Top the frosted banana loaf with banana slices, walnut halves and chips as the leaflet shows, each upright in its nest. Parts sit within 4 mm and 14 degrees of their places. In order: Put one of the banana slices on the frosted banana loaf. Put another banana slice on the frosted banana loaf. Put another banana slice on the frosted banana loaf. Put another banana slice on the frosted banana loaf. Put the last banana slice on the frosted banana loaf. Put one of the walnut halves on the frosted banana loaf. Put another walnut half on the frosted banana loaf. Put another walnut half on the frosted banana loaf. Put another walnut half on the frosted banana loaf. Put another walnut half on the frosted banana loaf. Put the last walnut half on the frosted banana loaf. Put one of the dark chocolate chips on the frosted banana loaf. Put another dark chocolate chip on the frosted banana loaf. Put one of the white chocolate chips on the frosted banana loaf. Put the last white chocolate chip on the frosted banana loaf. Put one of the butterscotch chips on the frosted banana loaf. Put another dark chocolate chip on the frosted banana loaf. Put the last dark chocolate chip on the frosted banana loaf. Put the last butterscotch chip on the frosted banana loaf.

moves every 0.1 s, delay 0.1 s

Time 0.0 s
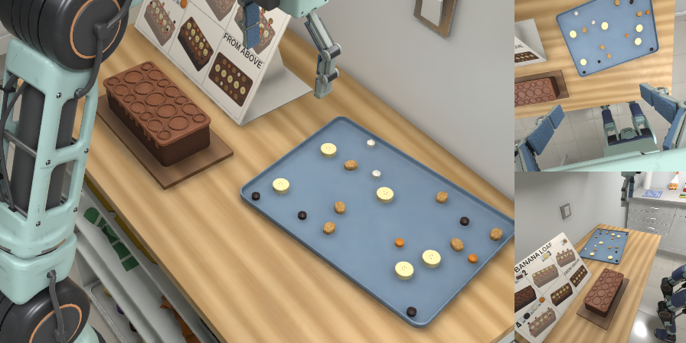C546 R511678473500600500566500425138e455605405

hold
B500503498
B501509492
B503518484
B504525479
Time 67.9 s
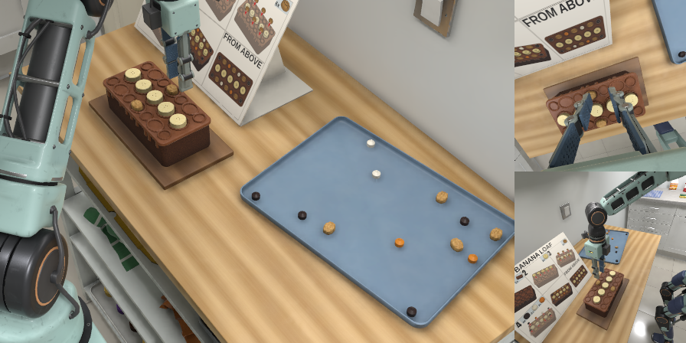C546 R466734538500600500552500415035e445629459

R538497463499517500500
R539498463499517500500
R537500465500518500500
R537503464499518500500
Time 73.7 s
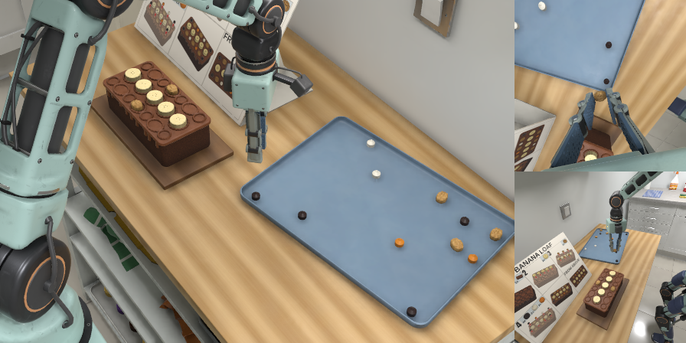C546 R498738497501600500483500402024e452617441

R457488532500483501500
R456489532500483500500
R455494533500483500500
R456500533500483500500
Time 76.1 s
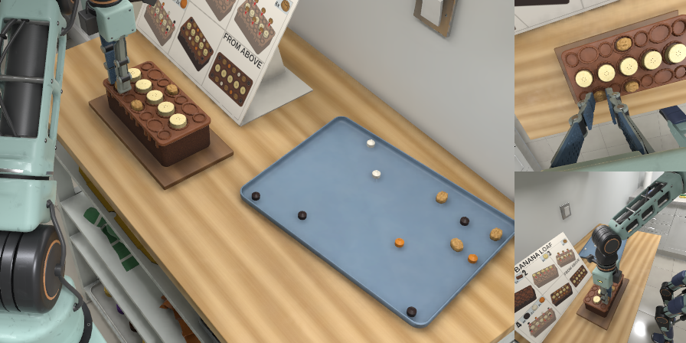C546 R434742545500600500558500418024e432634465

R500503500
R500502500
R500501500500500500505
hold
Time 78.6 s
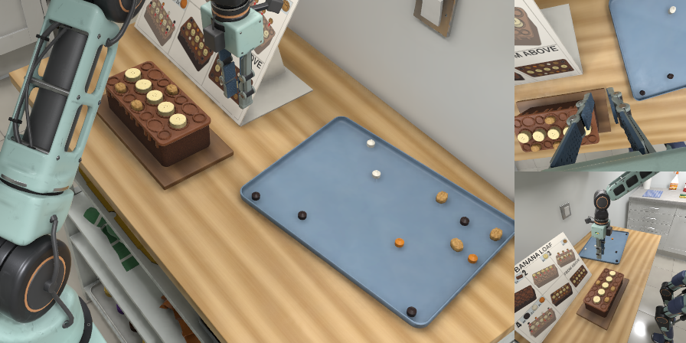C546 R495732523504600504567500426029e456624448

R552508481501496498500e527507490
R552508481502497498500
R551509482502497498500
R550510482501497498500
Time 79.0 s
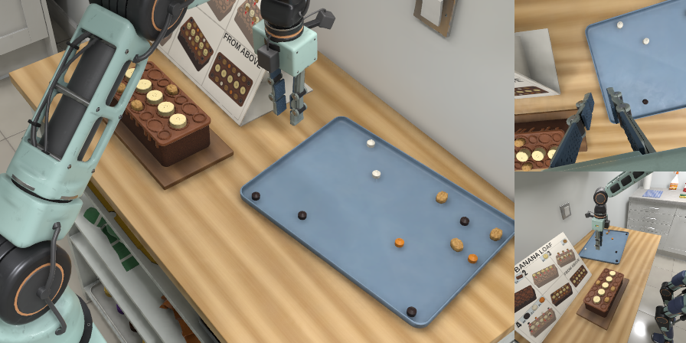C546 R518735514506600507571500430029e468627444

R550510482501497498500
R551510482502497499500
R552510481502497499500
R552511481501497498500
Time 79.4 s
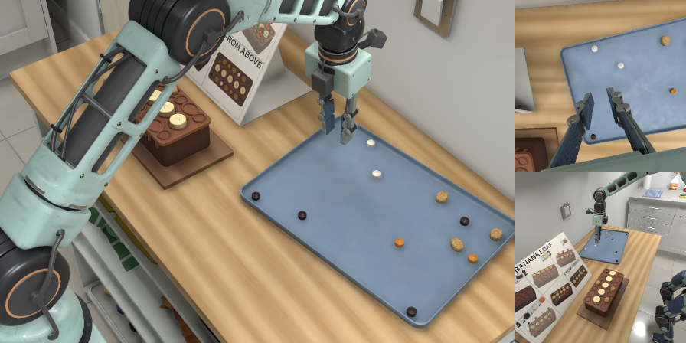C546 R540740506508599509575500433029e479634441

R551511482501497498500
R550511482502497498500
R551511481502497498500
R549511483501497498500
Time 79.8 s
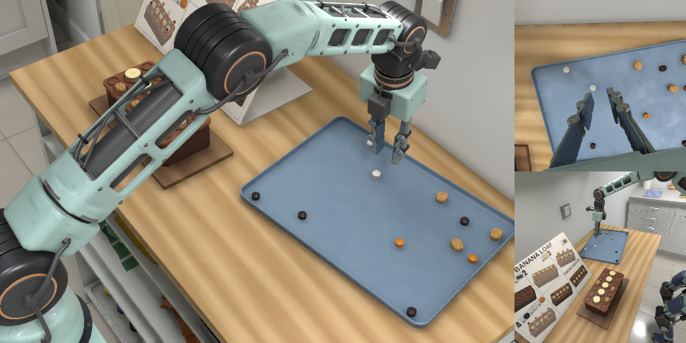C546 R562744498509599511578500437029e492645438

R543511485501498499500
R535512488501498499500
R528513490
R515512495501499498500
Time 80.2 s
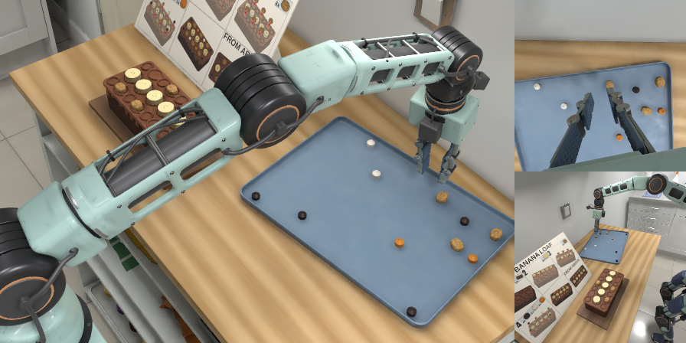C546 R581749490509599513580501440029e502662435

R507510498
R502504500
hold
hold
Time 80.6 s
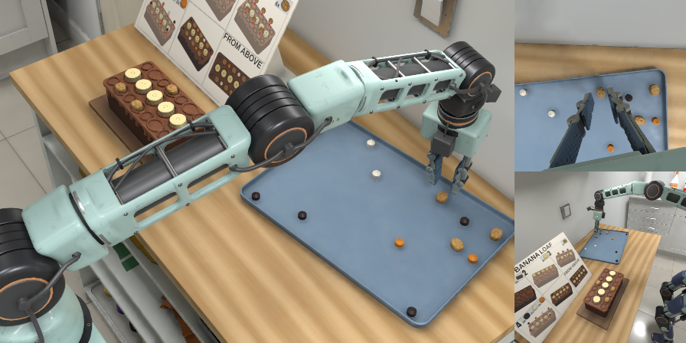C546 R585753489510598514581500441029e504668435

hold
R500504500
R500509500500499500500
R500513500500498500500
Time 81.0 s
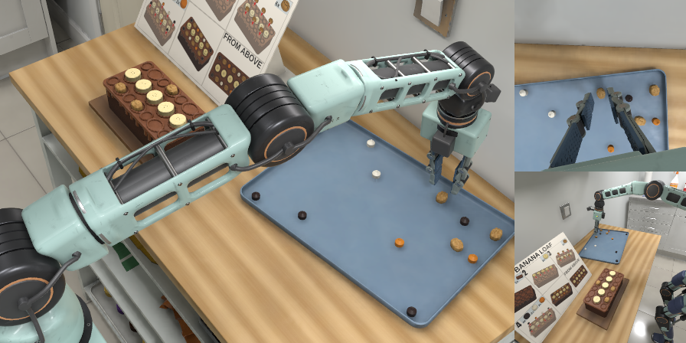C546 R585754489511598514581500441029e504668435

R500514500500498500500
R500512500
R500510500
R500508500
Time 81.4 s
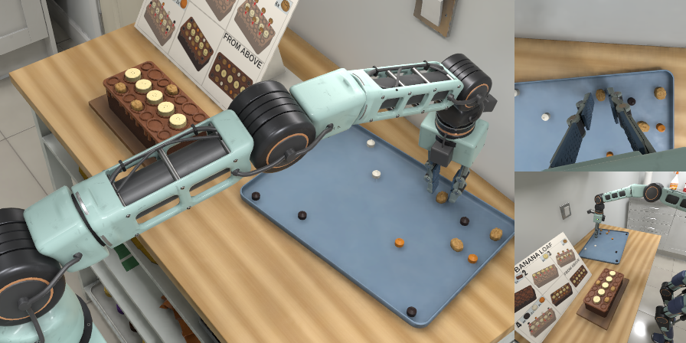C546 R585759489510598514582500443029e504671435

R500506500
R500503501
hold
hold
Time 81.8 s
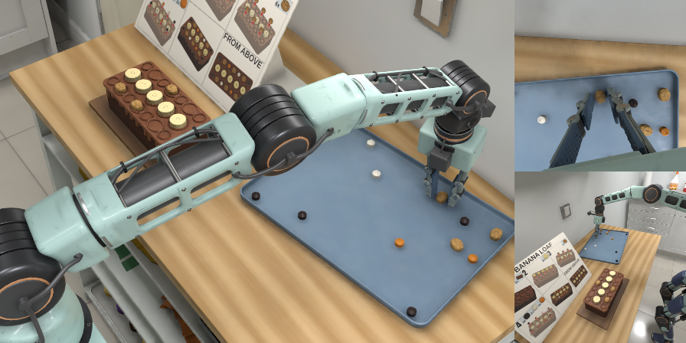C546 R585762489510598514582500443029e505672435

R500500500500500500487
hold
hold
hold
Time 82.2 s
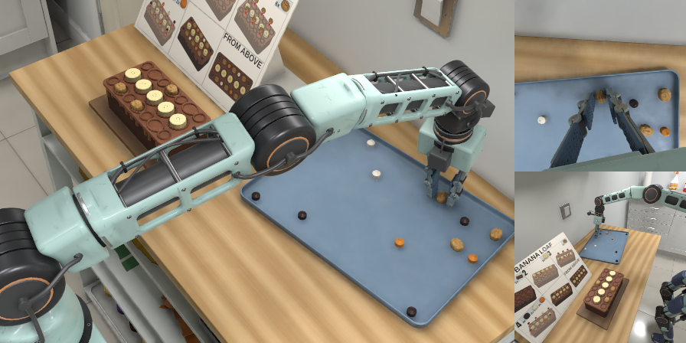C546 R585762489510598514582500443020e505672435

hold
hold
R500496500
R500490500
R499481500500499500500
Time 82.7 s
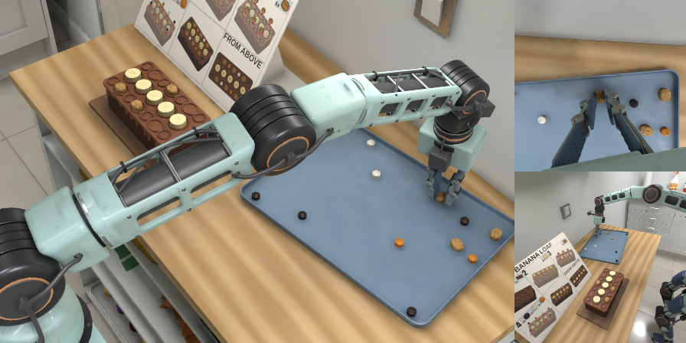C546 R585762489510598514582500443019e505672435

R494476502500498500500
R480477509500495500500
R465480517500492501500
R455484522499490501500
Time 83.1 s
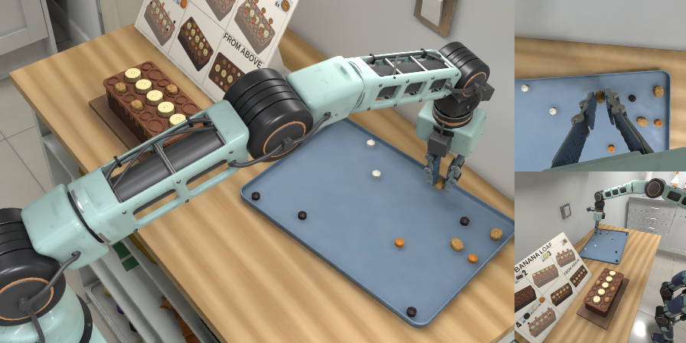C546 R582753490510598515584500446019e502663435

R452487523499489500500
R450489524500488500500
R450489524500487501500
R450489524500486501500
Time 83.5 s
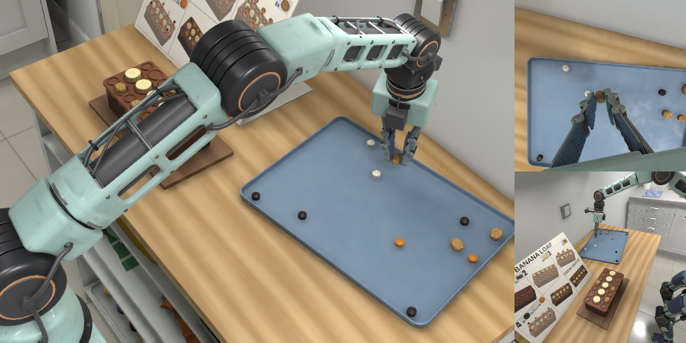C546 R562747501508598516592499460019e493646436

R451489524500486501500
R450489524500486501500
R450490524499486501500
R450491524499486500500
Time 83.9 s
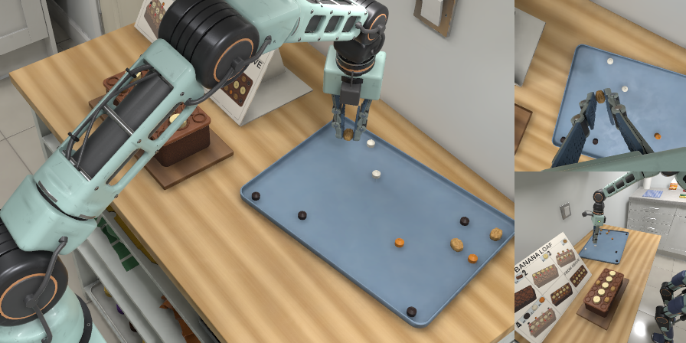C546 R540742511504598517598500480019e485637438

R451491524500486500500
R451491524500486501500
R450491525500485501500
R450493525500486501500
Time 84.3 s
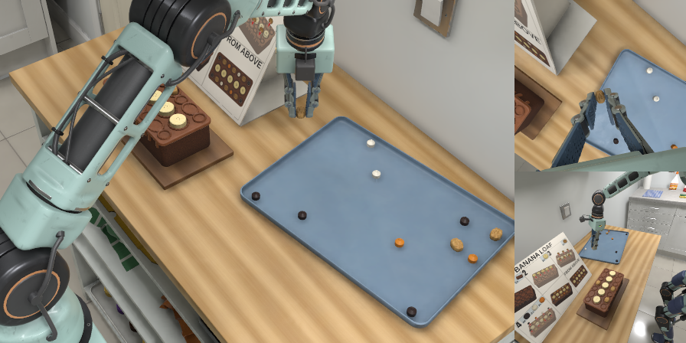C546 R518738522500598517600500501019e477632441

R451493524500486501500
R451493524500486500500
R450493525500486500500
R450495524500487501500
